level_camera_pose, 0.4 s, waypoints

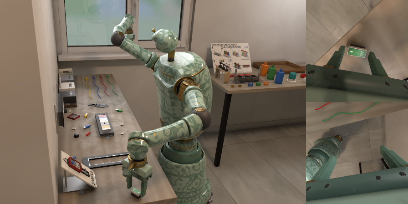R -160 493 2077, 0 100 0, -29 0 96, 110. L -27 756 877, -1 100 -1, -80 0 60, 59. Base. Camera 789, 2 40 92, 100 -5 0
R460623769500600500471500596110 L493689469499600499420500560059 B500500500

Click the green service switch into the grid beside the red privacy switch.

L493689469499600499420500560036
